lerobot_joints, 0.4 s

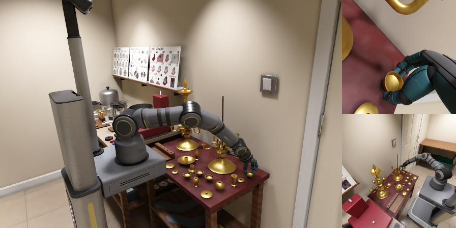R joints 40 77 25 65 -7 10 -35, 610 -198 29, 0 0 -100, 100 1 0, 38, tips 13 12 104, 20 62 105, 6 63 105. Torso joints 583. Base. Camera -271 -860 704, 51 80 -31, 83 -55 -6
{"j1.pos": 40.5, "j2.pos": 76.7, "j3.pos": 25.2, "j4.pos": 64.7, "j5.pos": -6.8, "j6.pos": 10.3, "j7.pos": -34.9, "grip.pos": 47, "thumb_x.pos": 12.6, "thumb_y.pos": 12.4, "thumb_z.pos": 104.5, "index_x.pos": 20.3, "index_y.pos": 62.3, "index_z.pos": 105.4, "middle_x.pos": 5.6, "middle_y.pos": 63.1, "middle_z.pos": 105.2, "t1.pos": 582.8, "forward.pos": 0.0, "left.pos": 0.0, "turn_left.pos": 0.0}

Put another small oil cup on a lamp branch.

{"j1.pos": 40.6, "j2.pos": 74.2, "j3.pos": 25.0, "j4.pos": 66.6, "j5.pos": -6.5, "j6.pos": 10.7, "j7.pos": -34.2, "grip.pos": 27, "thumb_x.pos": 13.3, "thumb_y.pos": 23.9, "thumb_z.pos": 102.7, "index_x.pos": 19.2, "index_y.pos": 56.5, "index_z.pos": 104.3, "middle_x.pos": 4.8, "middle_y.pos": 57.8, "middle_z.pos": 103.4, "t1.pos": 582.9, "forward.pos": 0.0, "left.pos": 0.0, "turn_left.pos": 0.0}
